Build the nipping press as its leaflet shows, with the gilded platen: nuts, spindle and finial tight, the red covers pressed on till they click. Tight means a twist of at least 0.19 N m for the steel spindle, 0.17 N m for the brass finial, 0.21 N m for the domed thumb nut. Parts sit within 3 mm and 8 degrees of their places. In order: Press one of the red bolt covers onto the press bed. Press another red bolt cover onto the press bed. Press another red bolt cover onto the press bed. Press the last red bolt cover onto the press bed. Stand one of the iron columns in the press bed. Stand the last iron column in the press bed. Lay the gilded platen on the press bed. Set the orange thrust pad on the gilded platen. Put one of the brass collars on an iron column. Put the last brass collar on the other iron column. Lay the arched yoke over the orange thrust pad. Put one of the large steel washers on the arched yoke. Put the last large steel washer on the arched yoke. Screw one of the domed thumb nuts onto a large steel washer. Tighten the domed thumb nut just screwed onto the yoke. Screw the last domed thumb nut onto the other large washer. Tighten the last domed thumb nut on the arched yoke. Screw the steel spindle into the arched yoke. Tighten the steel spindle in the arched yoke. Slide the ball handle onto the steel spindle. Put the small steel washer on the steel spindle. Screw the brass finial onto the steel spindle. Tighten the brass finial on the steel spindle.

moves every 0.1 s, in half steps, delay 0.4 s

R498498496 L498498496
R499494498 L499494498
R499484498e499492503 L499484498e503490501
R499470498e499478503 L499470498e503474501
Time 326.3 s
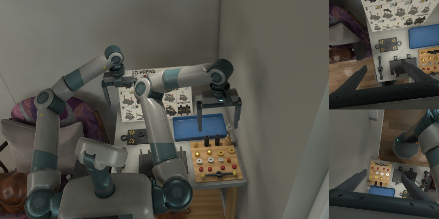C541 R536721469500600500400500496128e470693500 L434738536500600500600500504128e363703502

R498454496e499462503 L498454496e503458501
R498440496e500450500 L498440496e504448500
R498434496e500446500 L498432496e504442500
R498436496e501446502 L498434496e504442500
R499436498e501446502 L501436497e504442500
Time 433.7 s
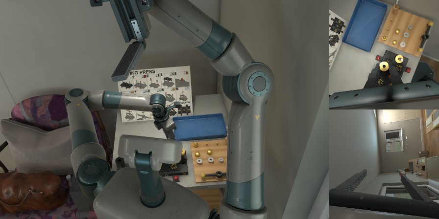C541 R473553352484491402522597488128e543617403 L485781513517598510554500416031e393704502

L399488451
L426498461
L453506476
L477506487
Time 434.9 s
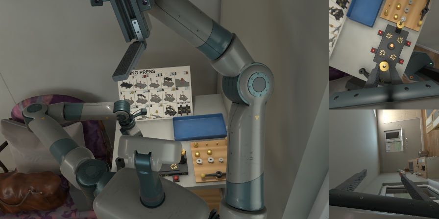C541 R473553353484491402522597488128e543618403 L451777500516598510554500416031e356704480

L501510496
L499516496
L500522498
L500536498
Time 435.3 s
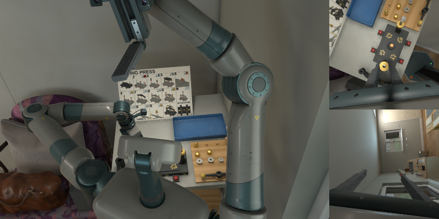C541 R473553352484491402522597488128e543617403 L451778499516598511554500416031e356704480

L502550498
L501554496
L499552496
L502538498
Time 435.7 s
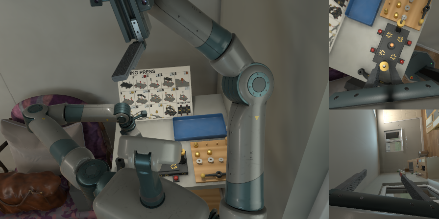C541 R473553352484491402522597488128e543618403 L451781499516598511554500416031e357705481

L501526496
L501512496
hold
hold
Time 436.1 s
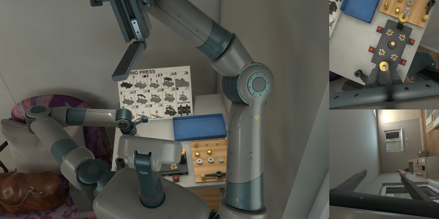C541 R473553353484491402522597488128e543618403 L451789499516598510554500416031e357707481

hold
L500498498500500500521
hold
hold
L502498498
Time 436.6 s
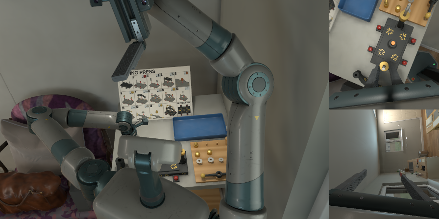C541 R473553352484492402522597488128e543617403 L451792499516598511554500416031e358708481

L501498496
L493492489498494500500
L481488478496484501500
L452494460488456503500
L422506446483426506500
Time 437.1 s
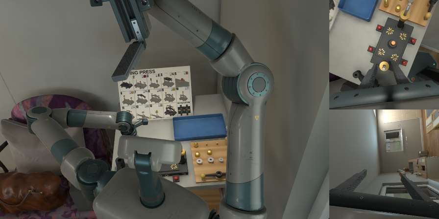C541 R473553352484491402522597488128e543618403 L450792499516598510554500416052e357708481

L396518458477400509500
L382526484478386513500
L387526519481388515500
L405524544485400514500e478494476
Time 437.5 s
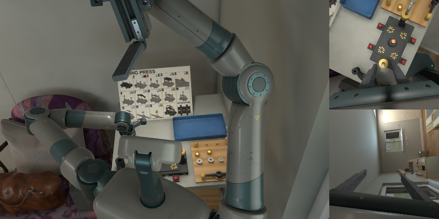C541 R473553353484491402522597488128e543617403 L446791496514599509565498424052e353708477

L433520548490430510500
L457518538
L478512521499484504500
hold
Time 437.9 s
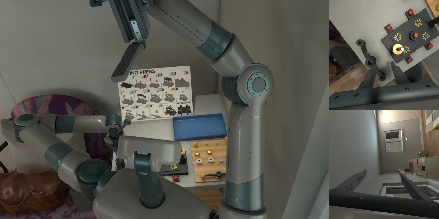C541 R473553352484492402522597488128e543618403 L431795493506600504594496467052e347709470

L497500503
hold
L500498500500500500500
hold
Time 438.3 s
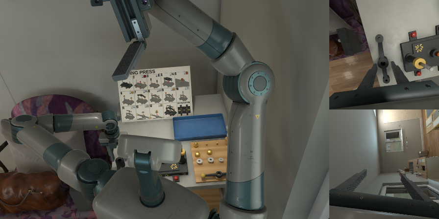C541 R473553353484491402522597488128e543617403 L422798500501600500600499497052e346708469

hold
L502508498
L502518498
L502528498
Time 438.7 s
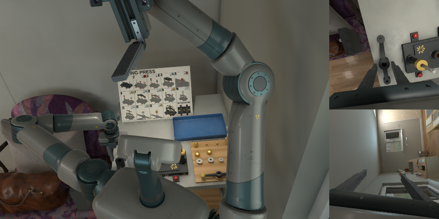C541 R473553352484492402522597488128e543617403 L421799501500600500600500497052e346708469

L502532498
L502530498
L500524498
L500516498
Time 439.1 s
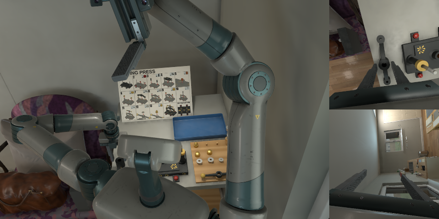C541 R473553352484491402522597488128e543617403 L421800501500600500600500497052e346708469

hold
hold
L502498498
hold
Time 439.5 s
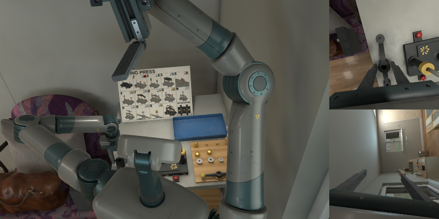C541 R473553353484491402522597488128e543617403 L421805501500600500600500497052e347710471

hold
L502498498500502500460
L502498498500500500460
L502498498500500500490
L502498498500500500490
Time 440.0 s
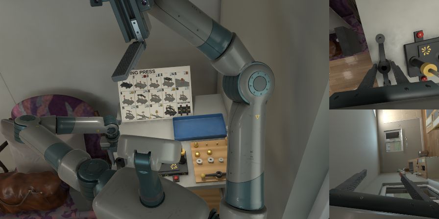C541 R473553352484491402522597488128e543617403 L421806501500600500600500497052e347710471

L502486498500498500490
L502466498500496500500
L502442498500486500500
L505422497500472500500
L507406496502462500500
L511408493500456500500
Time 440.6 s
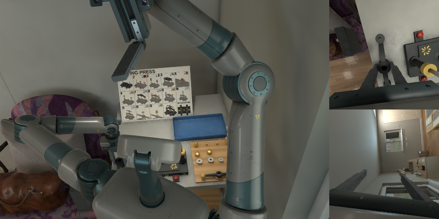C541 R473553352484491402522597488128e543617403 L421806501500600500600500497044e347710471

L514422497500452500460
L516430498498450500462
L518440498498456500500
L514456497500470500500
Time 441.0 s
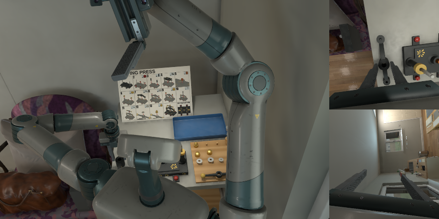C541 R473553352484491402522597488128e543617403 L422796501500600500600500509046e346708469

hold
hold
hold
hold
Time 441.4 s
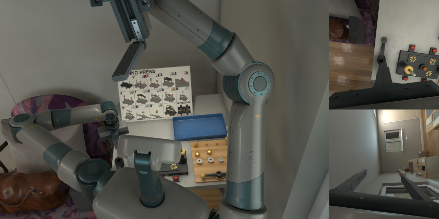C541 R473553353484491402522597488128e543617403 L424784501500600500594500535000e346706469

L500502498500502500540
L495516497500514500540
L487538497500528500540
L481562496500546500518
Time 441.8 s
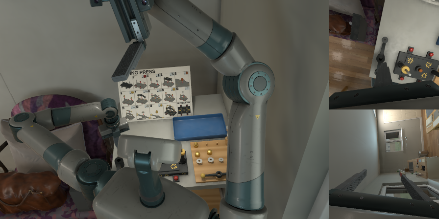C541 R473553352484492402522597488128e543617403 L425782501500600500591500541000e346706470

L477580497500558500500
L479576499500552502500
L483562498502538502500
L491538498502522500500
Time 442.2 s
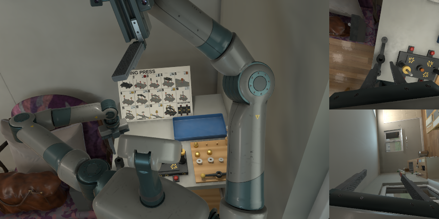C541 R473553352484491402522597488128e543617403 L424785501500600500594500533052e346707469

hold
hold
hold
hold
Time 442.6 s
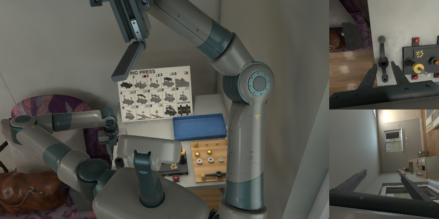C541 R473553352484492402522597488128e543617403 L421796501500600500600500509052e345708469

hold
L500500498
L502504498
L502508498
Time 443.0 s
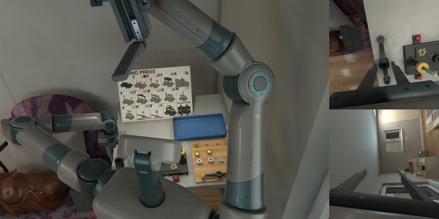C541 R473553352484491402522597488128e543617403 L420799501500600500600500504052e345709468

L502512498
L501512496
L502512498
L502512498
L502514498
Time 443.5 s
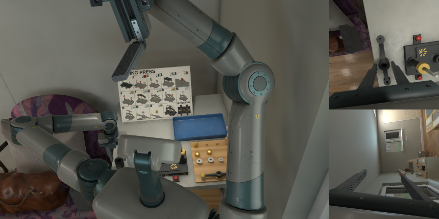C541 R473553352484491402522597488128e543617403 L420800501500600500600500504052e345709468

L500514498
L500514498
L500512498
L502512498
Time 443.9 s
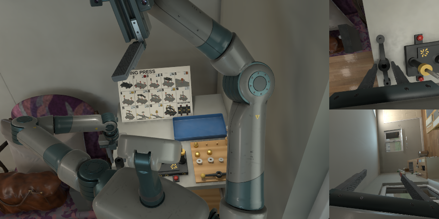C541 R473553352484491402522597488128e543617403 L420802501500600500600500504052e346709469

L502510498
hold
hold
hold
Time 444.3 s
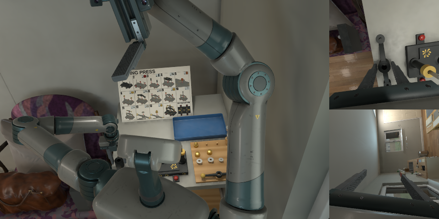C541 R473553352484491402522597488128e543617403 L420805501500600500600500504052e346710469

hold
L499498496500500502460
L499498496500500502460
L501498496500500500460
L502498498500500500490
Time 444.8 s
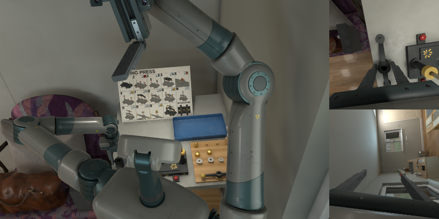C541 R473553352484491402522597488128e543617403 L420806501500600500600500504052e346710470

L502486498500498500490
L502466498500496500490
L503442497500486500500
L508420498500472500500
L514404497500460500500
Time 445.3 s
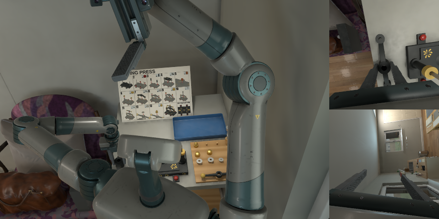C541 R473553352484491402522597488128e543617403 L420806501500600500600500505044e347710470

L520404496500454500500
L526406496502450500500
L530412497502450502500
L538416497500450502500
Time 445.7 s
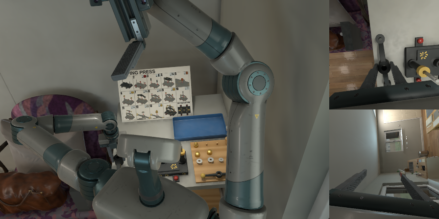C541 R473553353484491402522597488128e543617403 L421799501500600500599500514044e346709469

L544420496500450500500e528486535
L551424497500448500500e533484538
L556428495502448500500e538484541
Re497500503 L560434495502448500500e545482545
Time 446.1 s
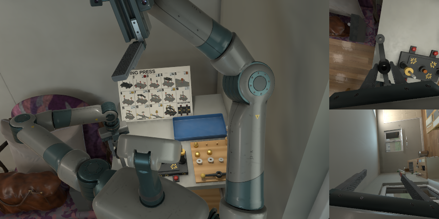C541 R473553353484491402522597488128e543617403 L424785501499600500591501541044e346707470

L567440495502450500500e550482548
L571446496500450500500e555482551
L575450495500450500500e559480552
L577456495500448500500
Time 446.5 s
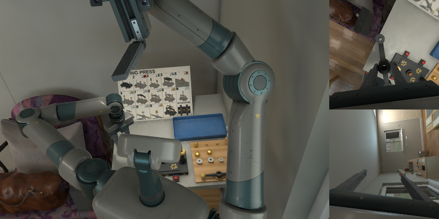C541 R473553353485491402522597488128e544617403 L432774501499600500576501565044e351705475

L579462495500448500500
L581468494502448500500
L583474496502450500500
L583480496502450500500
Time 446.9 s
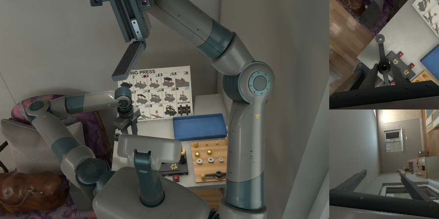C541 R473553353484491402522597488128e543617403 L443767501499600499554501584044e360702483

L585488495500450500500
L585496493500452500500
L585508493500456500500e581498539
L572518494502466500500e571502531
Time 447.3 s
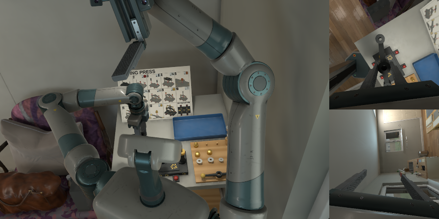C541 R473553353484491402522597488128e543617403 L456764501499600500528501596044e371700492

L552524496e550506522
L532522497e525514513
Le512506506
hold
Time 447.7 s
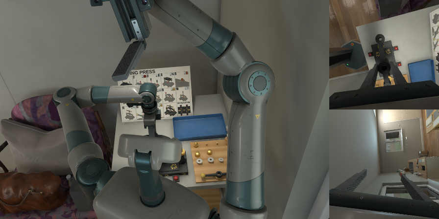C541 R473553353485491402522597488128e543617403 L471765500499600499500501600044e387699500

hold
L501492496500500500500
hold
hold
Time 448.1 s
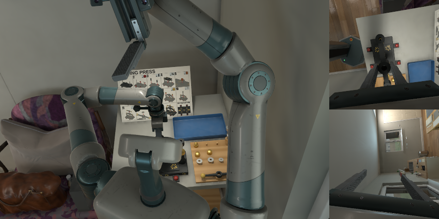C541 R473553353484491402522597488128e543617403 L475769501499600500496500600044e390701502

L501494496
L501496496
L501500496
L501500496
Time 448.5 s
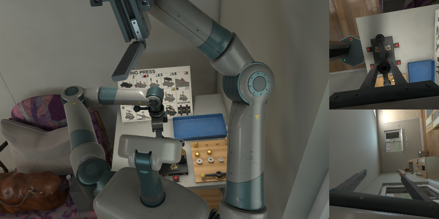C541 R473553353484491402522597488128e543617403 L475769500499600500496500600044e391701502

L501502496
L501500496
hold
hold
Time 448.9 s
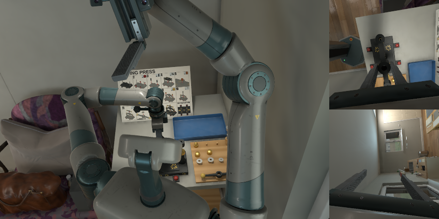C541 R473553353484491402522597488128e543617403 L475771500499600500496500600044e391701502

hold
L502498498
L502506498502498498500
L502520498
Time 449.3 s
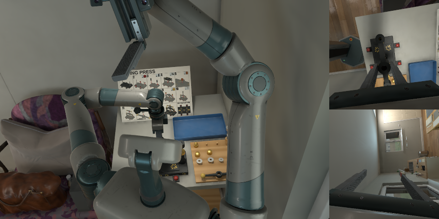C541 R473553353484491402522597488128e543617403 L475772500499600500496500600044e391702502

L499532496
L499536496
L501534496
L503530497
L503532497
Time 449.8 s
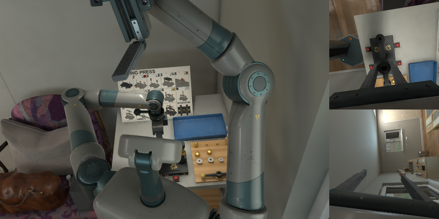C541 R473553353484491402522597488128e543617403 L475775500500600500495500600044e390703502

hold
hold
hold
hold
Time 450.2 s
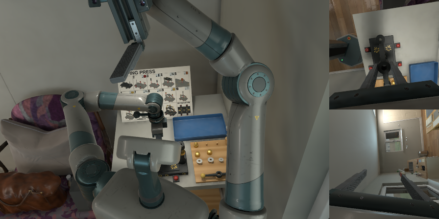C541 R473553351485492402522597488128e543617403 L474778500501600501495499600043e390706501

hold
L499498496500500500500
L502492498500500500500
hold
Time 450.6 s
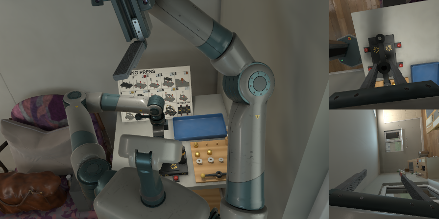C541 R473553353484491402522597488128e543617403 L475781501500600500495500600044e391707502

hold
hold
L501490496
hold
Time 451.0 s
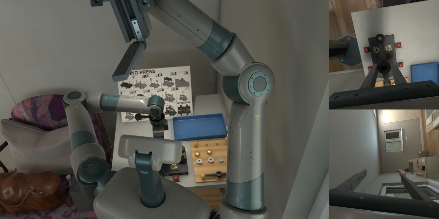C541 R473553353484491402522597488128e543617403 L475781500500600500495500600044e391707502

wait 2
L501490496500500500510
L501498496500500500508
hold
L500494498
L502476498500502500500
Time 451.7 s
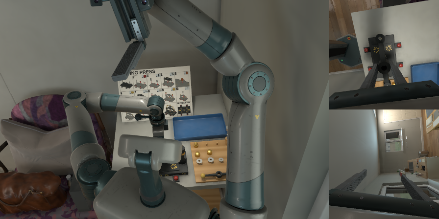C541 R473553353484491402522597488128e543617403 L475781500500600500495500600044e391707502

L518454498500512500500
L542436497500522500500
L577444497500534500500
L608470496500540502500
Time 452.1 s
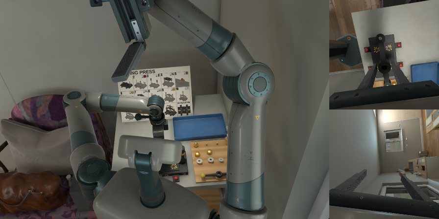C541 R473553352484492402522597488128e543617403 L475780500500600500495500600052e391707502

L624504497500544502500e626498531
L631534497500544500500
L624558497500546500500
L618576496500546500500
